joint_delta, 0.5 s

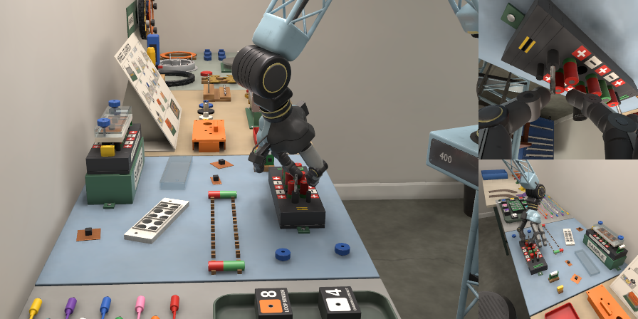R joints 26 27 17 122 -26 62 82, 462 -156 91, -46 -20 -86, 32 -95 5, 20, tips 0 -22 176, 30 107 170, 0 20 178, -30 106 171. Torso joints 477. Camera 1043 862 558, -37 -86 -35, -92 39 0

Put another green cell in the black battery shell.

R584468526484455387251521t500488500i500517488m500512500r500517487
